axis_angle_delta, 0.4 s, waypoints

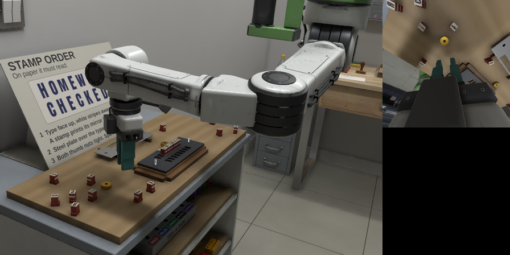R 677 340 81, 0 -1 -100, 81 -59 1, 21. Base. Camera 184 1010 487, 42 -84 -35, -88 -47 7

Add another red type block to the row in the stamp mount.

position: 0.6 11.0 0.0; rotation: 0.01 0.00 -1.00 26.7
base: 0.0 0.0 0.0
